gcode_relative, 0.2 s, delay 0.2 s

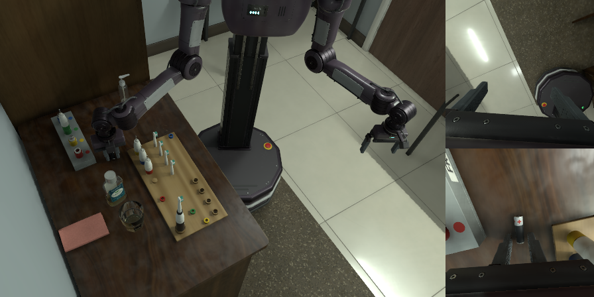R 352 -531 21, 0 0 -100, -33 94 0, 27. L 375 457 106, 0 0 -100, 0 -100 0, 110. Base. Camera 1217 -239 1256, -59 8 -80, 4 100 7

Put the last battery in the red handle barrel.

T1 G91 G1 X-6.2 Y-2.7 Z7.9 A3.0 B-8.6 C-0.2 S26.6
